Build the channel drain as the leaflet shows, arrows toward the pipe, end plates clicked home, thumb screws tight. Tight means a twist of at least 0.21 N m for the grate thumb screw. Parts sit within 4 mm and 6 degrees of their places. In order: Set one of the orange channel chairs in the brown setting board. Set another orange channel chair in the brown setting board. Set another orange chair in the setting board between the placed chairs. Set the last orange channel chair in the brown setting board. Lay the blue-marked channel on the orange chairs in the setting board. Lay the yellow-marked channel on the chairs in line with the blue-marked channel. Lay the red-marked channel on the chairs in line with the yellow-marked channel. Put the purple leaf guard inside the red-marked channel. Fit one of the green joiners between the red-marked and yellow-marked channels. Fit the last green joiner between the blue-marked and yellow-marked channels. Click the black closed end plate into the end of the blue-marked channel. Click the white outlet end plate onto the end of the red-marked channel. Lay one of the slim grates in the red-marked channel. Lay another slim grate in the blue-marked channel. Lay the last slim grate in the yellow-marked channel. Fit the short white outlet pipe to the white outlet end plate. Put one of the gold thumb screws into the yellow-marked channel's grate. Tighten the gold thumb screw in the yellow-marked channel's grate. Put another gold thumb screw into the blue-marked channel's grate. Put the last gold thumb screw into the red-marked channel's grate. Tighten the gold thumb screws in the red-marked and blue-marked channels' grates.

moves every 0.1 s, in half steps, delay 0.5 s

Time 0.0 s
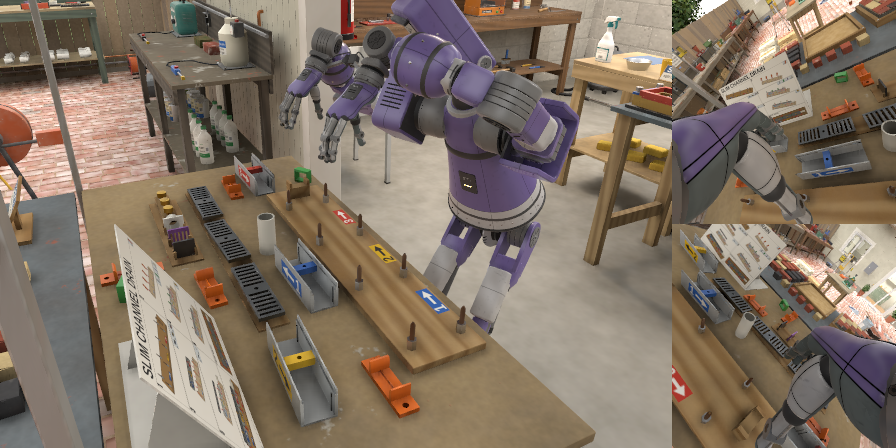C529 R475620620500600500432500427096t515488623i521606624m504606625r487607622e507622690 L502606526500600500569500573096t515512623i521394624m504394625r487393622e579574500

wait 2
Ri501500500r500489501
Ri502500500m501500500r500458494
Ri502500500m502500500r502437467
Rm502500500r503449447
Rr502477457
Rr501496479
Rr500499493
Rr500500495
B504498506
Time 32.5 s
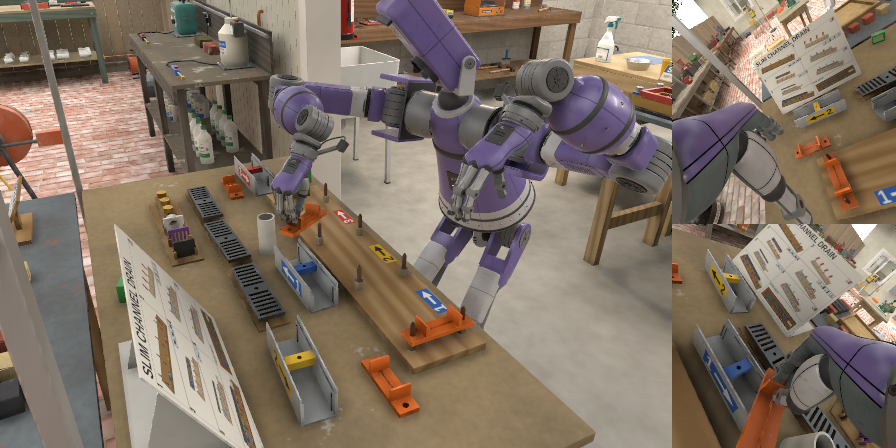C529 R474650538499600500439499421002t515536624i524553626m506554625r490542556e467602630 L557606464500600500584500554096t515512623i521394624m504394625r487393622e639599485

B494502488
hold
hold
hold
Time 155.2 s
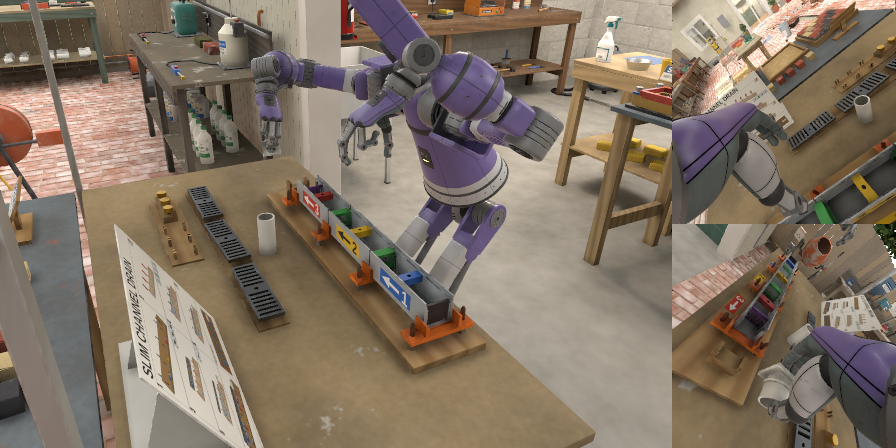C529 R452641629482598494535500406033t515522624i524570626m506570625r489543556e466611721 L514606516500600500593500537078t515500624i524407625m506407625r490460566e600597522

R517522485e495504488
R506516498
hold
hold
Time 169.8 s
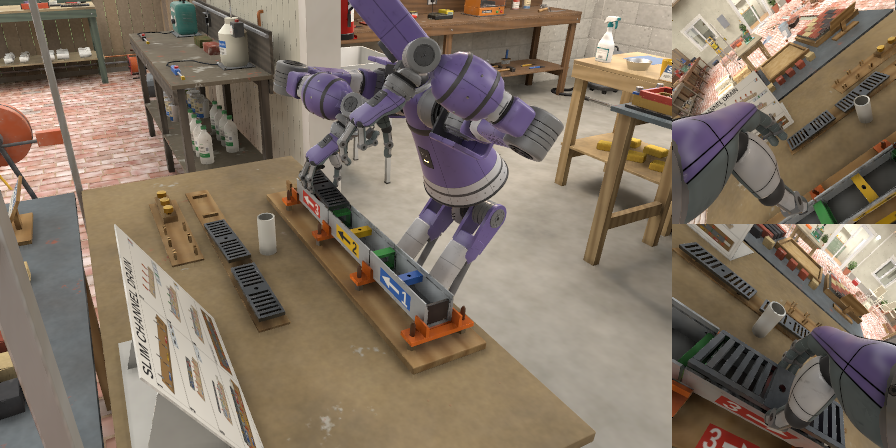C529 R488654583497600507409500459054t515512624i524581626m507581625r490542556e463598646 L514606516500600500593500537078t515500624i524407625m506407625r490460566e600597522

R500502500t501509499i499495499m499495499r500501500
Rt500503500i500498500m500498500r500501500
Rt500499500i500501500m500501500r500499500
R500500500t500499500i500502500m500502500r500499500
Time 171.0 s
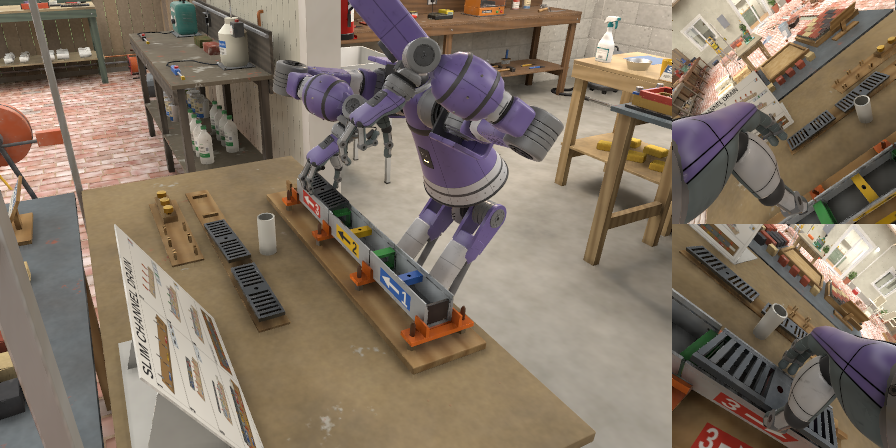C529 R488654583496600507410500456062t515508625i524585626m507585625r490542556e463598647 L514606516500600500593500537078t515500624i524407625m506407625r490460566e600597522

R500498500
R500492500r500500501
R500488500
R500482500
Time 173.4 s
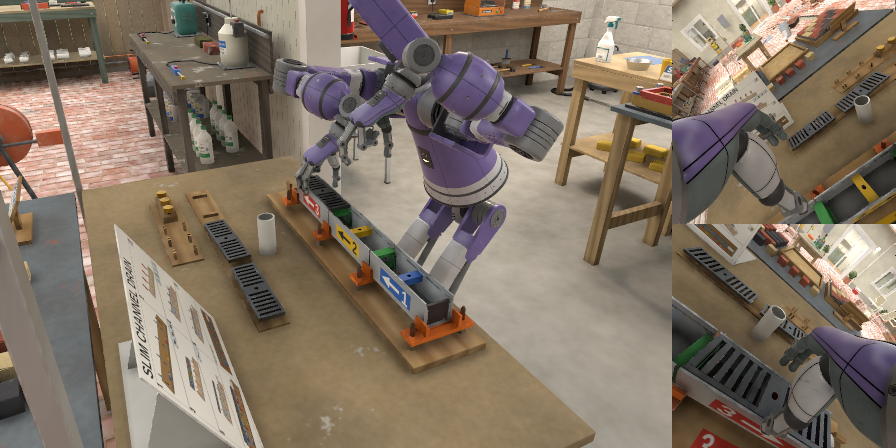C529 R487652582496600507410500456071t515503624i524589626m507589625r490540566e463596648 L514606516500600500593500537078t515500624i524407625m506407625r490460566e600597522

R495480508500498500500e501470516 L484514495i500501500
R483458521500496500500e498450538 L465532490t500494500i500503500m500503500r500500499
R459442549498492498500e485454583 L439554484500498500500t500498500i500502500m500502500r500501500
R437440574496488496500e474476626 L421570479t500496500i500502500m500503500r500500499
R424442589496486496500e477490650 L408578478500498500500t500489500i500507500m500507499r500500498
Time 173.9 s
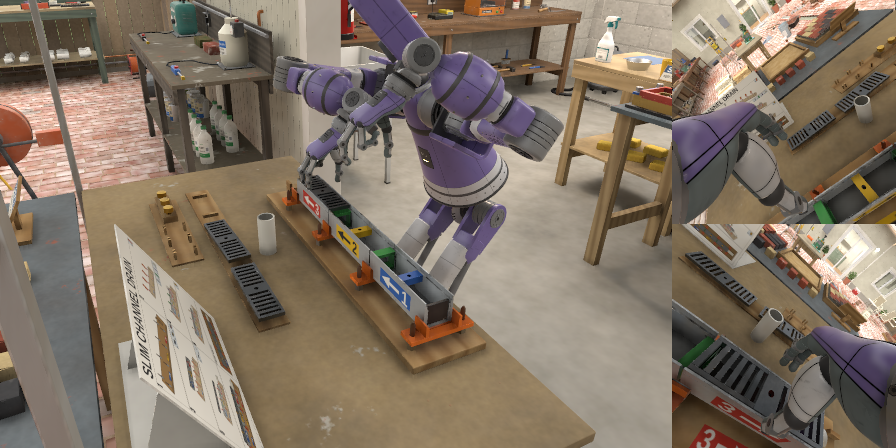C529 R488650583496600507410500456071t515503624i524589626m507589625r490540566e463595647 L514606516500600500593500537078t515500624i524407625m506407625r490460566e600597522

R422446593498488498500 L406580476t500497500i500502500m500502500r500499500
R422446595498488498500 L406582474498496502500t500503500i500499500m500499500r500500501
R422448595498488498500 L406584472i500497500
R420450595498490498500 L406580474500496502500t500504500
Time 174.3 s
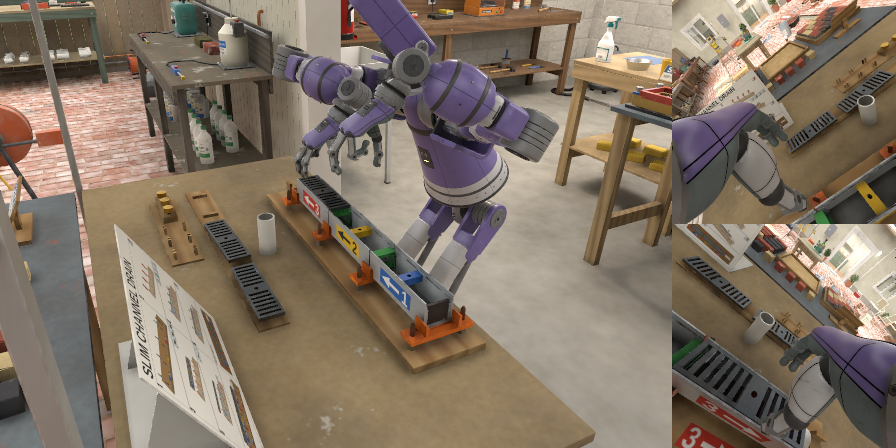C529 R482641590496600506412500452071t515503624i524589626m507589625r490540566e460587664 L505615513501600500593499537073t515497625i524409625m506409625r490460566e594598521

R418450597498490498500 L406582474500496502500e416520509
R420452595500490498500 L408582474498496502500
R422452593500492498500 L412582476498496502500
R420452595498492498500 L420582477498496500500
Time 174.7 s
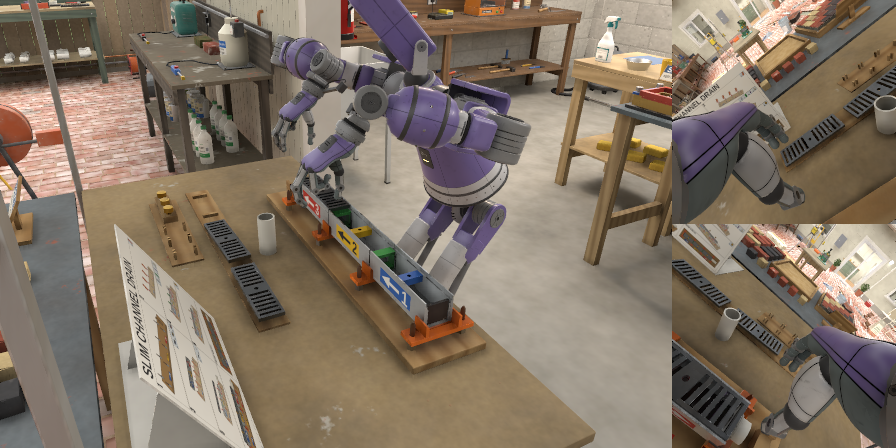C529 R465629610498600503417500444071t515503624i524589626m507589625r490540566e460589696 L485632508501600500592499539068t515494625i524411625m506411625r490460566e578601520

R422452593498492500500 L435574482498496502500
R431454583500494500500 L457558489498496502500
R446462566 L482538493
R470478538 L494520496
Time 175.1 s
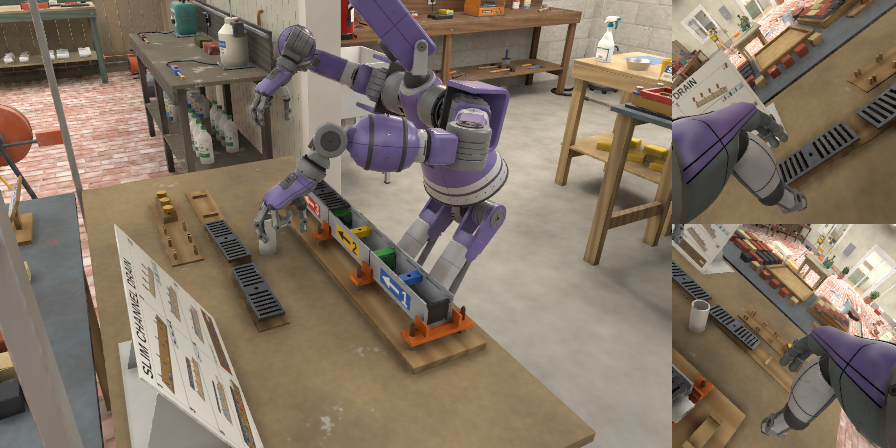C529 R448618630499600501422500438071t515503624i524589626m507589625r490540566e467595718 L465649502501600501591499541071t515496625i524410625m506410625r490460566e559606523

R491494511
hold
hold
hold
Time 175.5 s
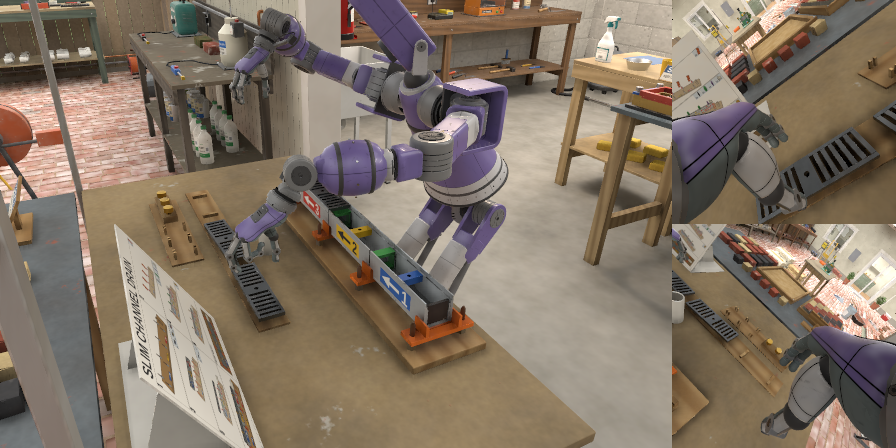C529 R432608649500600500425500434071t515503624i524589626m507589625r490540566e471598726 L453664499501600500590499544071t515496625i524410625m506410625r490460566e548613528

R500500500500498500500
L500510500
L500528502
L500542502502500500500e500512502
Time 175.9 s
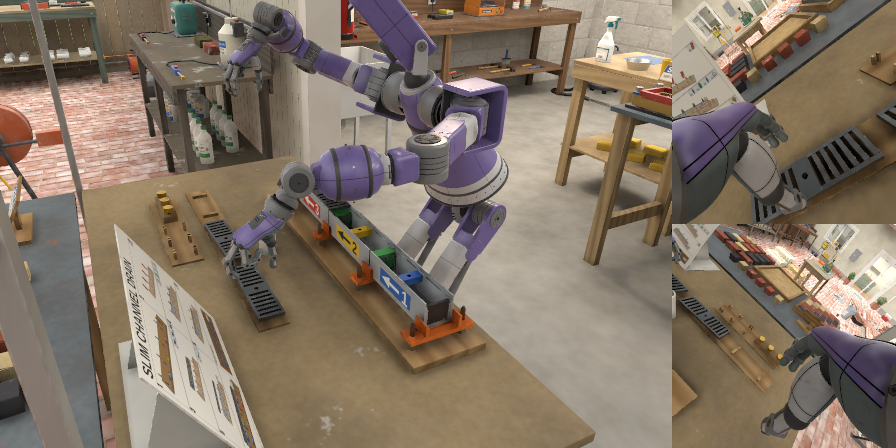C529 R429607652500600500425500434071t515503624i524589626m507589625r490540566e471598726 L453665499500600500590500544071t515496625i524410625m506410625r490460566e547613528

L500546502
L500538500
L500530502
L500522502
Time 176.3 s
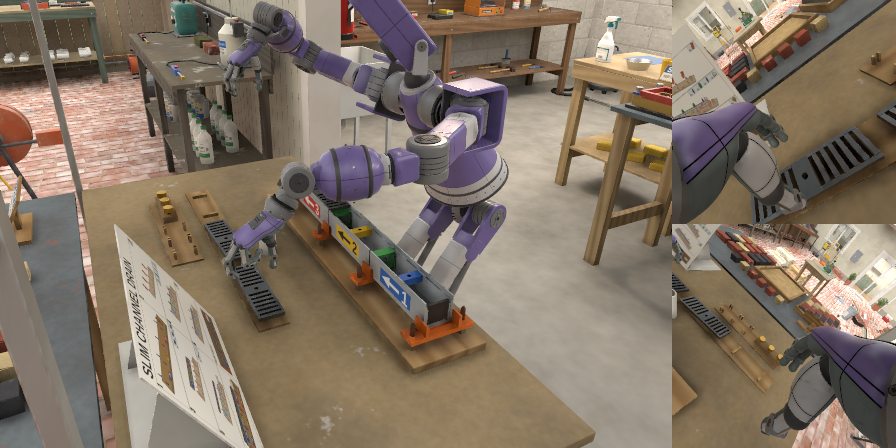C529 R429607652500600500425500433071t515503624i524589626m507589625r490540566e471598726 L453667499500600500590500544071t515496625i524410625m506410625r490460566e547614528

L500514500
L500510500
hold
hold
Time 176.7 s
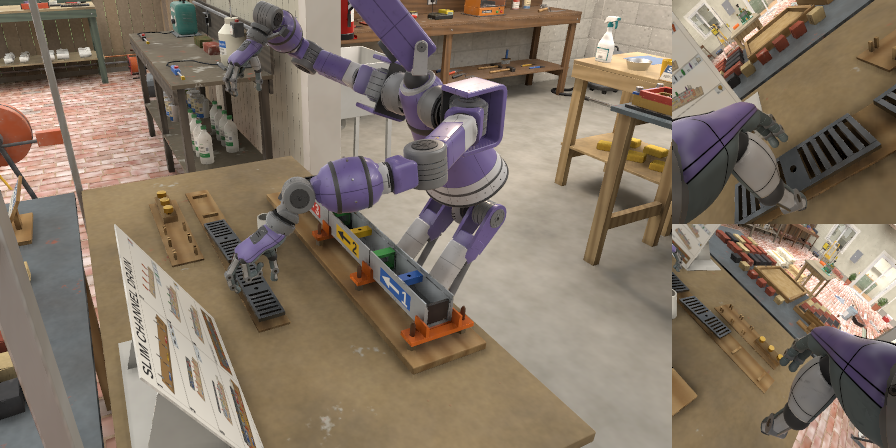C529 R429607652500600500425500434071t515503624i524589626m507589625r490540566e471598726 L453676499500600501590500544071t515496625i524410625m506410625r490460566e547618528

hold
Lt500496500i500505500m500505500
hold
Li500505500m500505500
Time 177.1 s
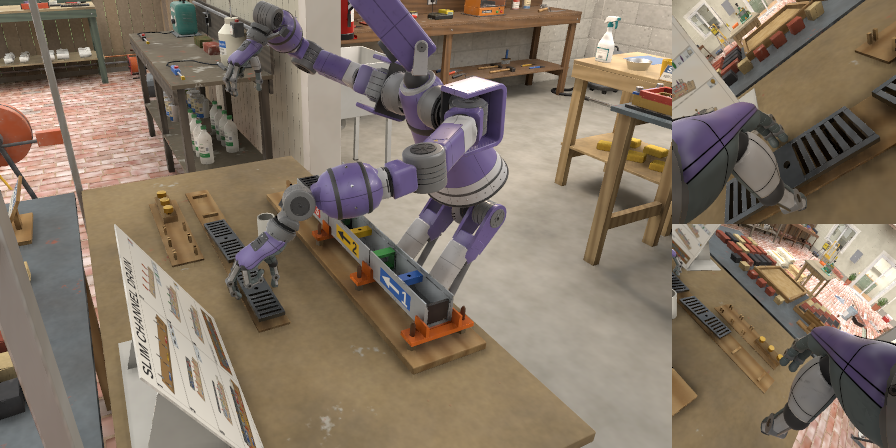C529 R429607652500600500425500434071t515503624i524589626m507589625r490540566e471598726 L453679499500600501590500544071t515496625i524410625m506410625r490460566e547619528

Lt500496500i500505500m500505500
Li500505500m500505500
Lt500496500i500505500m500505500
Lt500496500i501500500m500505500
Lt500498500i500501500m500501500
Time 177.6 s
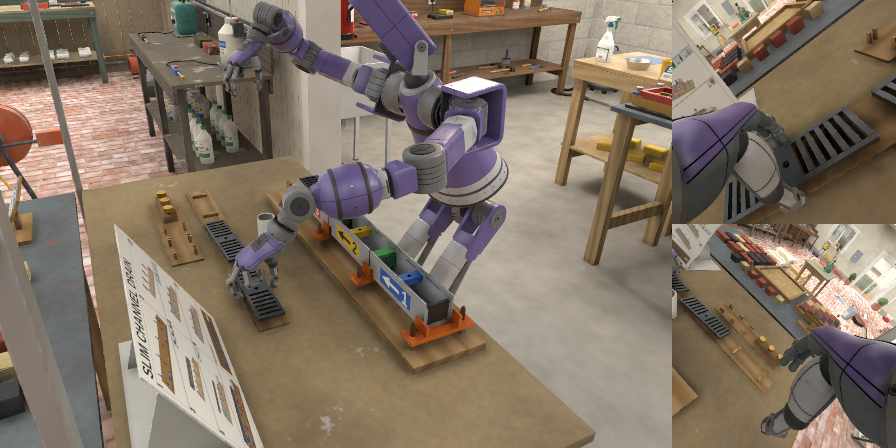C529 R429607652500600500425500434071t515503624i524589626m507589625r490540566e471598726 L453679499500600501590500544063t515493625i524415625m506415625r490460566e547619528

Lt500494500i500503500m500502500r500500498
Lt500489499i499505500m500504499r500500497
L502488500t500488499i499505500m500505499
L502468498t500488499i499506499m500506499r500500497
L514440495500504498500i500508499m500507499r500500497
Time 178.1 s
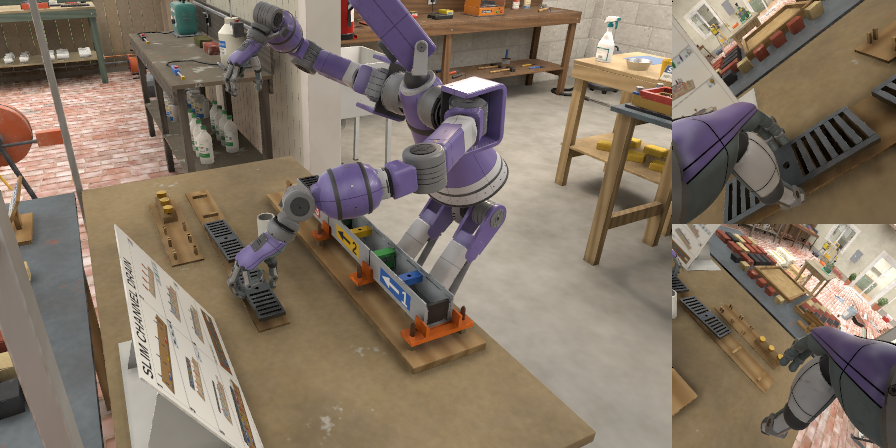C529 R429607652500600500425500434071t515503624i524589626m507589625r490540566e471598726 L453679499500600501590500544056t515490625i524419625m506419625r490460566e547619528

L538412492500512494500t501488499i500507499
L559400484499514492500r500500497
L573400479497516492500e561450476
L573412479499514492500e559456482
L561426484500510494500r500499498e545468487
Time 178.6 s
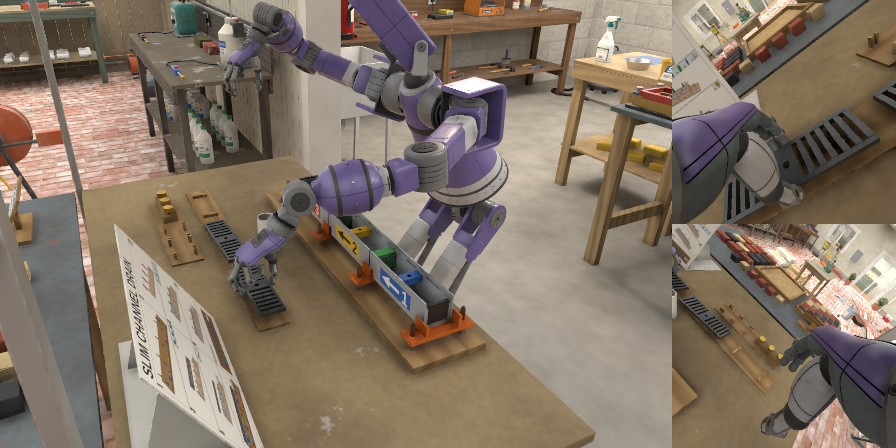C529 R429607652500600500425500434071t515503624i524589626m507589625r490540566e471598726 L454672499501600501590499543054t515489625i524420625m506420625r490460562e548616527

L541446489500506496500e530478492
Re502498502 L520476497
L504492500r500499499
hold
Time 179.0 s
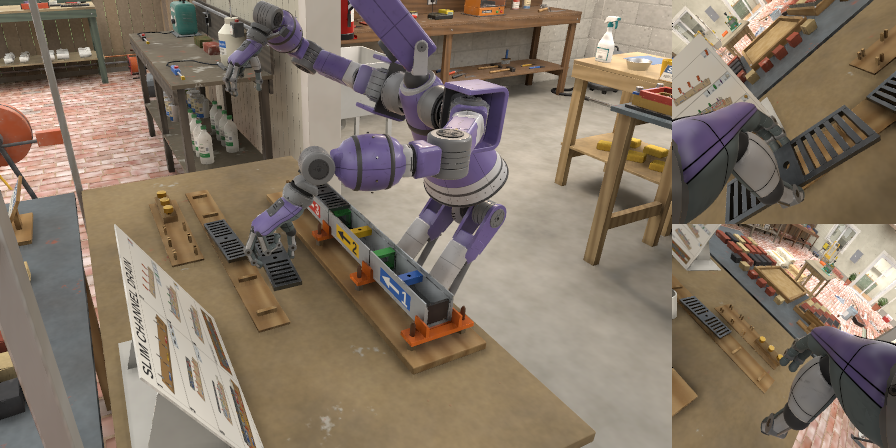C529 R429606652500600500425500434071t515503624i524589626m507589625r490540566e472598726 L469652495506600499594495533054t515489625i524420625m506420625r490460559e560607523

hold
Lr500499499
B500500501
B499497510
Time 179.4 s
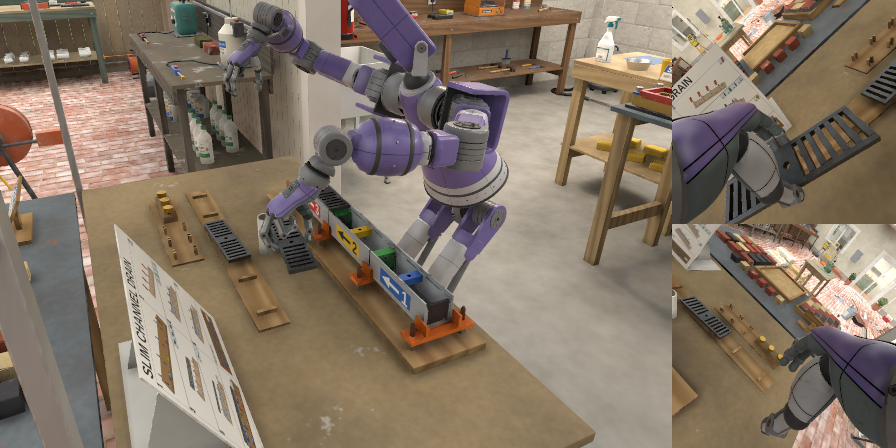C529 R429606652500600500425500434071t515503624i524589626m507589625r490540566e472598726 L474645494507600498595493530054t515489625i524420625m506420625r490458557e565603522

B498492527
B497487544
B496484556
B495483560
B496483559
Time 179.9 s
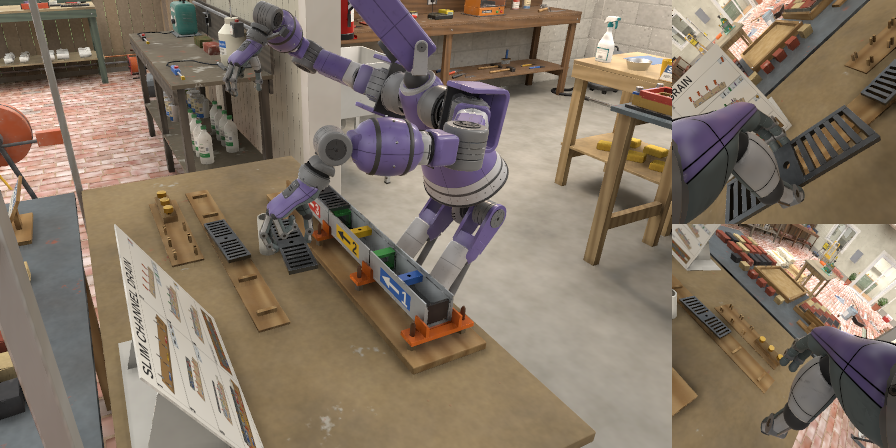C529 R429607651500600500425500433071t515503624i524589626m507589625r490540566e471598726 L475645494508600499595493531054t515489625i524420625m506420625r490457556e566603522

B497486547
B498490533
hold
hold
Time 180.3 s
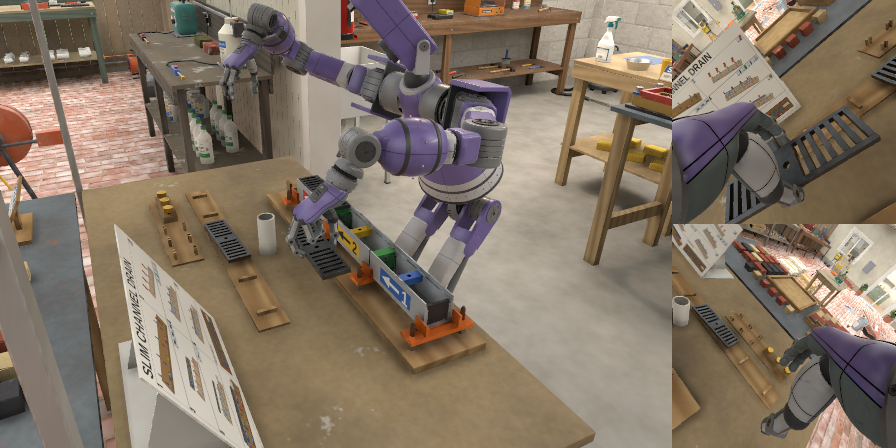C529 R428607637500600500435500424071t515503624i524589626m507589625r490540566e458598715 L495645487508600500590493544054t515489625i524420625m506420625r490457556e583603529

hold
hold
hold
L516500501500502498500
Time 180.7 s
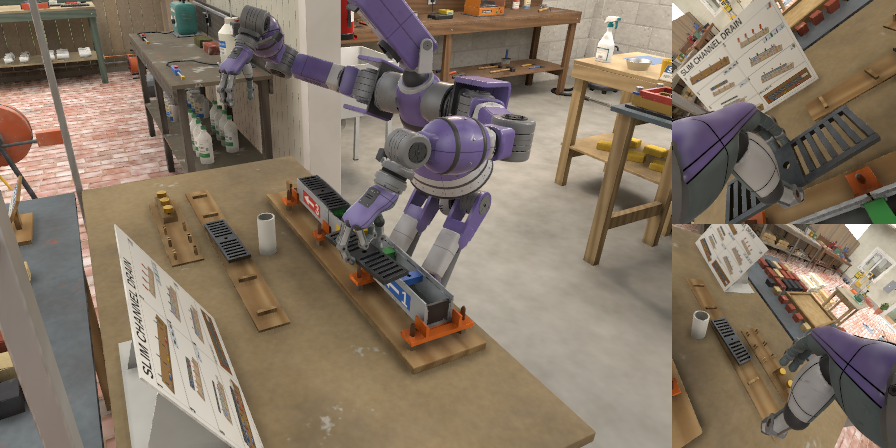C529 R429607624500600500446500416071t515503624i524589626m507589625r490540566e450598707 L514645484508600501583493555054t515489625i524420625m506420625r490457556e594603534

L538500502500504498500
L566500502500510496500
L584500503499514492500
L578506503499514490500
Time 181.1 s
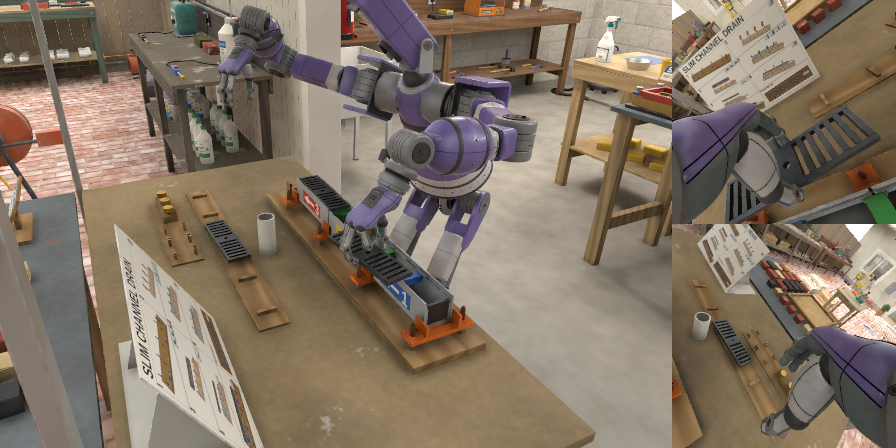C529 R429607624500600500445500416071t515503624i524589626m507589625r490540566e450598707 L514645484508600501584493554054t515489625i524420625m506420625r490457556e594603534

L562512502501514490500
L534518502502510494500
L514518501
L502510500
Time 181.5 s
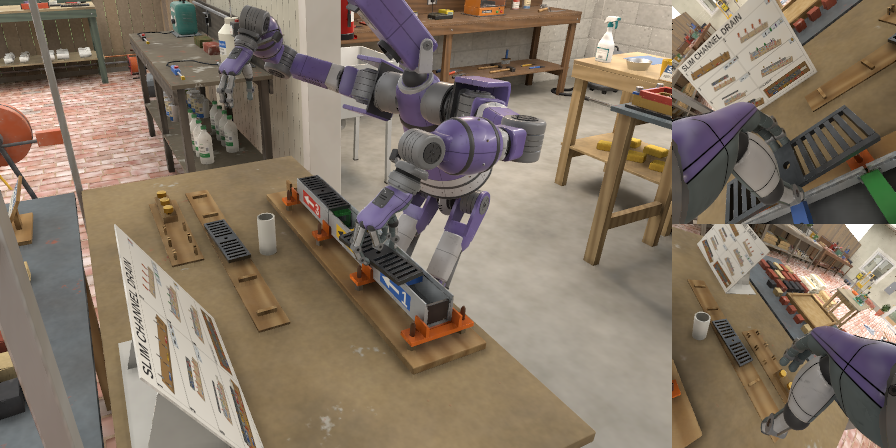C529 R429607624500600500445500416071t515503624i524589626m507589625r490540566e450598707 L524646484510599500586491550054t515489625i524420625m506420625r490457556e604604535

L500504500
hold
hold
L500504498496500498500
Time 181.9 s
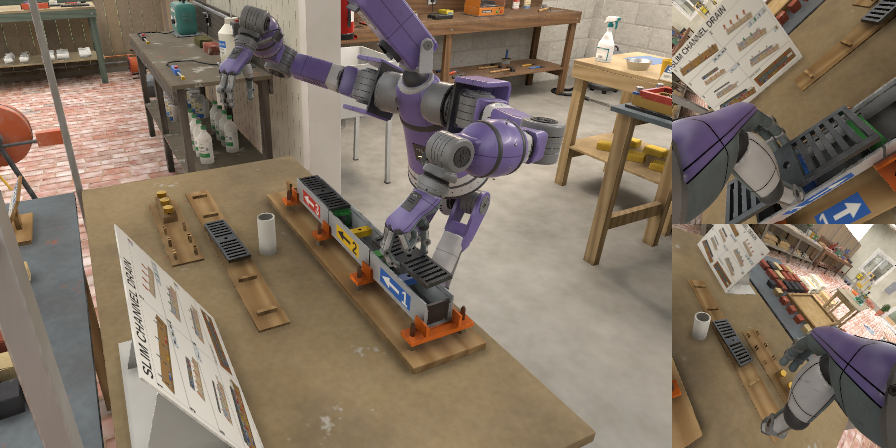C529 R429607624500600500445500416071t515503624i524589626m507589625r490540566e450598707 L535649485516599499590486542054t515489625i524420625m506420625r490457556e610606536

L500510498494500498500
L500512500
L500508500
L500502500500498500500
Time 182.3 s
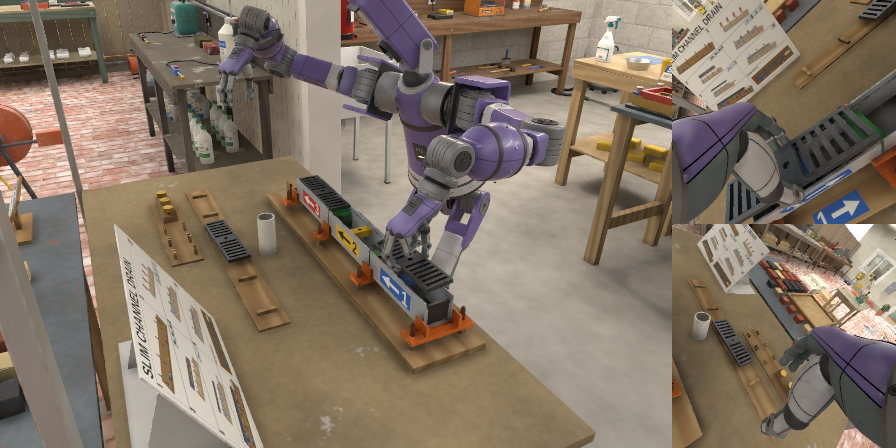C529 R429607624500600500445500416071t515503624i524589626m507589625r490540566e450598707 L535650485516599499589486543054t515489625i524420625m506420625r490457556e610606536

L498498500500494500500
L498498502500490500500
L498498502498490502500
L500500502496496506500
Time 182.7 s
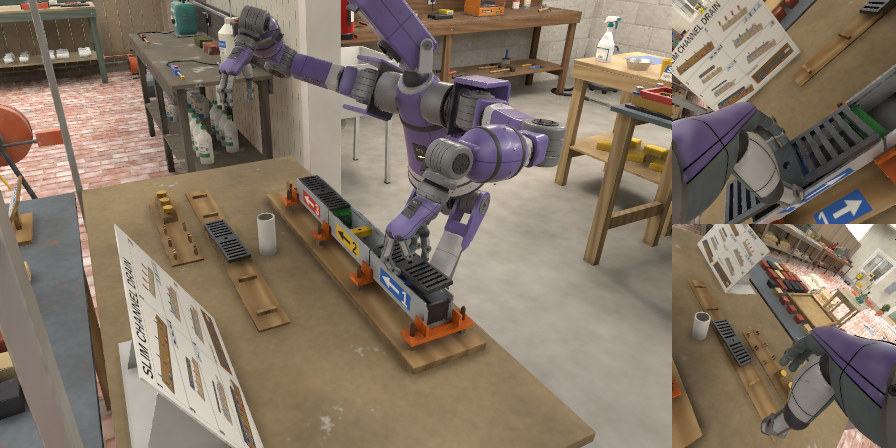C529 R429607624500600500445500416071t515503624i524589626m507589625r490540566e450598707 L535652484517599496589487543054t515489625i524420625m506420625r490457556e611607536

L502502502493500512500
L504504502491502517500
L504504502493504516500
L502504500495506510500
